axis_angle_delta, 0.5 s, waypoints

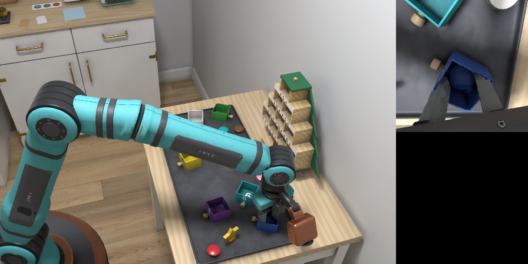R 814 -170 34, 0 0 -100, 96 29 0, 36. Camera 487 -849 1050, 13 72 -68, 98 -18 -1

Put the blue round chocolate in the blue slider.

position: 0.0 0.0 0.0; rotation: -0.08 0.11 0.99 0.7; gripper: 3.0
